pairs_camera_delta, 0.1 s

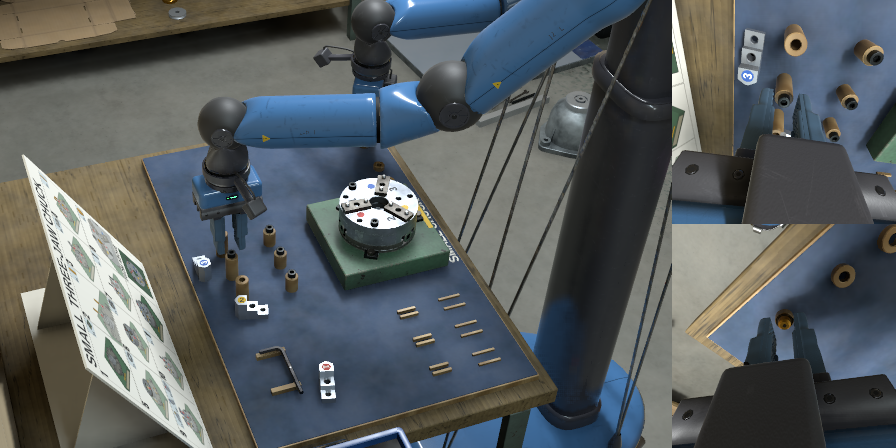R 55 -170 2009, -3 75 66, -15 65 -74, 20. L -164 26 1722, -3 75 66, 93 -21 29, 22. Base. Camera 1250, 4 -75 -66

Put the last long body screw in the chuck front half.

R: position x=+0 y=+0 z=+0 | L: position x=+0 y=+4 z=+5 | base forward=+0 left=+0 turn_left=+0.0
